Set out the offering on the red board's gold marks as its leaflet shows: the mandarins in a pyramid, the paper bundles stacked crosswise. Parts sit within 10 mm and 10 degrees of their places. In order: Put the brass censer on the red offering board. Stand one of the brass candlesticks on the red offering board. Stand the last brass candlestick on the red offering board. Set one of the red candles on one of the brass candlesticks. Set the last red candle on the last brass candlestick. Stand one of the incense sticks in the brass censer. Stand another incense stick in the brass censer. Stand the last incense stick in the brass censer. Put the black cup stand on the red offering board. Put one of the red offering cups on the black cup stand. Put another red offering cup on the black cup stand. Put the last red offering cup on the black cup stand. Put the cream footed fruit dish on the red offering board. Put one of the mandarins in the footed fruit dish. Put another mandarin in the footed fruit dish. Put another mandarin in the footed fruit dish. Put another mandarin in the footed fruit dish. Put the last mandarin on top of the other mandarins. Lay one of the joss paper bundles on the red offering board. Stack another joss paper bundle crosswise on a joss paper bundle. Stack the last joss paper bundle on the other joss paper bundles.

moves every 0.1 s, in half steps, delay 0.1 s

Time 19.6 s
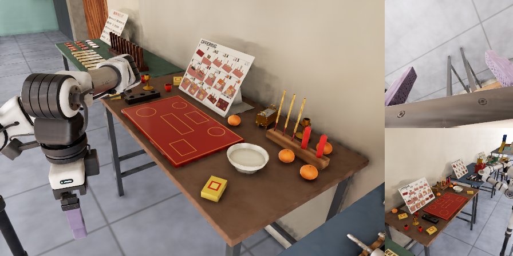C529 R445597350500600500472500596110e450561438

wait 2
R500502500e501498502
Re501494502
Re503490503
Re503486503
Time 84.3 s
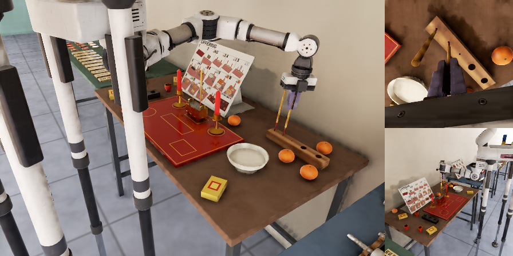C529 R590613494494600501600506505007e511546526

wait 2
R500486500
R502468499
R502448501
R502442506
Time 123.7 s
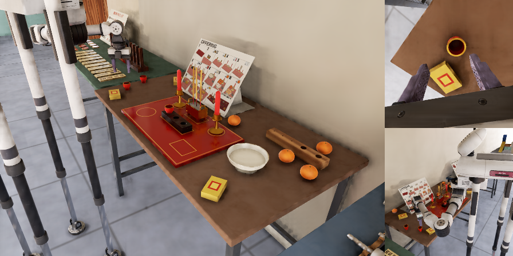C529 R404628631500600501600500493065e316574615

R513550503500518500500
R504526501502508499500
hold
R500500500499502498500
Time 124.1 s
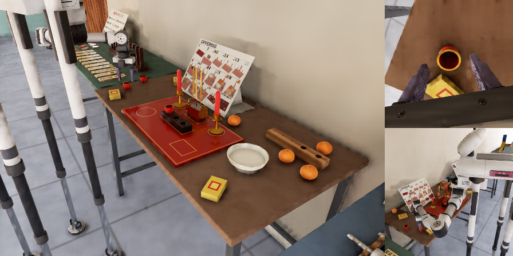C529 R408639632500600500598500479065e319578618

hold
R498500501500500500500
R500502500
R500518500
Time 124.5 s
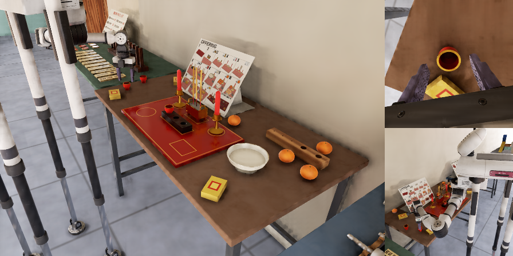C529 R408639632500600500598500478065e319578617

R500534500500500500460
R500540500500500500460
R500534500500500500460
R500520500
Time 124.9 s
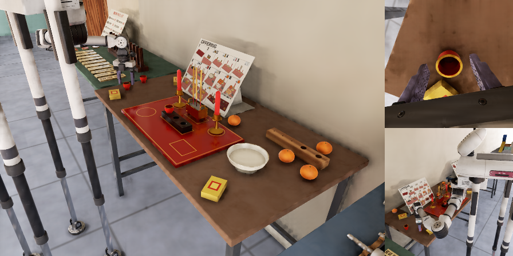C529 R408645632500600500598500478065e319580617

hold
R500500500500500500460
R500500500500500500460
hold
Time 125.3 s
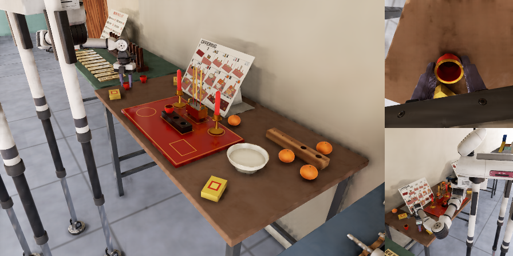C529 R407647632500600500598500478039e319581616

hold
hold
hold
R502500499
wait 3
R500484500e498500499
